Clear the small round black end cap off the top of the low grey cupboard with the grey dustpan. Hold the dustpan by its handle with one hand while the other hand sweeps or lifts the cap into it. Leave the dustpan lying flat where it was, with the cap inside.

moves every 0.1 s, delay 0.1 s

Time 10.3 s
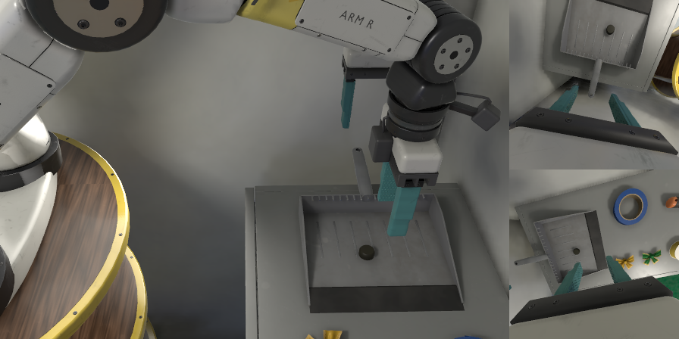C542 R544641382500600500503500400055e464543356 L546647444500600500400500498070e463547450

done
